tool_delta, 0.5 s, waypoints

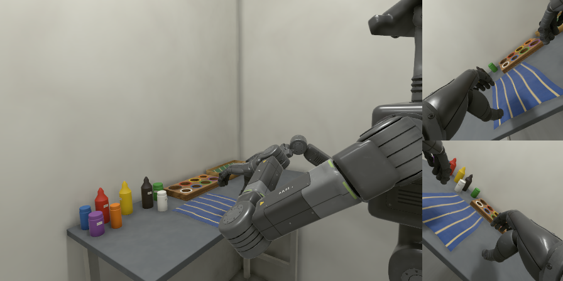R 188 327 1089, -36 92 16, -84 -39 36, 61, tips 15 9 124, 21 85 125, 4 85 125, -12 85 121, -27 89 109. L 74 327 918, -31 92 25, 71 40 -58, 61, tips 15 -9 125, 21 -85 126, 4 -85 125, -12 -86 122, -27 -88 109. Base. Camera 448, 0 16 99, 100 3 0

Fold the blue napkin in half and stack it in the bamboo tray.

R563479534489497507507t500497500i500504500m500503500r500504500l500502499 L442524533510504507507t500503500i500497500m500496500r500497500l500497499 B501500500
